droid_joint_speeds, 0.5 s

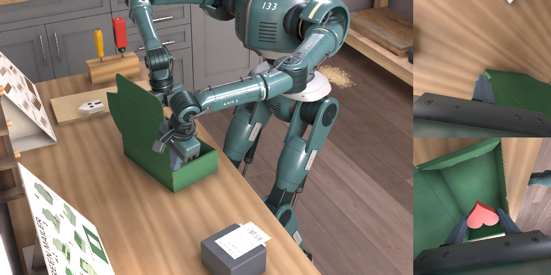R joints 102 12 -113 81 -70 63 -21, 494 12 928, 1 17 -99, -99 11 1, 65. L joints 90 23 -92 42 106 -85 15, 631 203 956, -1 -27 -96, -5 -96 27, 0. Torso joints 387. Base. Camera 1399 1190 1877, -55 -62 -56, -73 68 -2

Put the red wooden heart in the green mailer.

[-0.37, -0.51, -0.08, -0.60, -0.05, -0.12, -0.15, 0.52, 0.00, 0.00, 0.00, 0.00, 0.00, 0.00, 0.00, 1.00, -0.002, 0.000, 0.000, 0.000]
